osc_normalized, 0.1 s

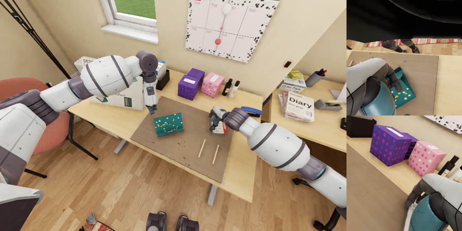R 644 -170 34, 1 14 -99, 100 2 2, 49, tips 22 10 153, 22 104 155, 9 54 93. L 634 208 156, 34 16 -93, 85 38 37, 33, tips 24 -21 139, 23 -95 140, 8 -54 93. Base. Head 8 55. Camera 176 10 719, 57 8 -82, 14 -99 0

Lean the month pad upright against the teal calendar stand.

[0.000, 0.000, 0.000, 0.000, 0.000, 0.000, 0.41, 0.000, 0.014, -0.003, 0.000, 0.000, 0.000, 0.000, 0.000, 0.000, 0.000, 0.000, 0.000, 0.000, 0.000, 0.000, 0.45, 0.000, 0.000, 0.000, 0.000, 0.000, 0.000, 0.000, 0.000, 0.000, 0.000, 0.000, 0.000, 0.000, 0.000]
